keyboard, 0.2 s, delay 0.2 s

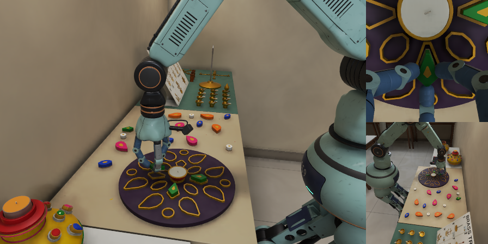R -68 395 568, 0 100 0, -64 0 -77, 20, tips 0 -18 146, 16 9 146, -16 9 146. Base. Camera 1209, 1 43 91, 100 -3 0

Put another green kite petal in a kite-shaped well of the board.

> f1 s1 x15
